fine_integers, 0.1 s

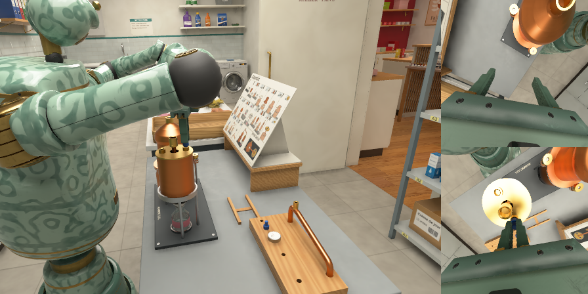R 366 1 315, 0 0 -100, 26 97 0, 9. L 332 366 322, 2 -9 -100, -96 -29 0, 79. Base. Camera 311 -769 582, 19 91 -36, 98 -21 -3
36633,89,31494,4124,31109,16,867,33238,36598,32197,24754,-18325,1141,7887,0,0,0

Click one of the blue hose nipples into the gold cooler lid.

36574,15,31352,4116,31100,17,44,33274,36613,32162,24753,-18325,1140,7887,-26,17,-4
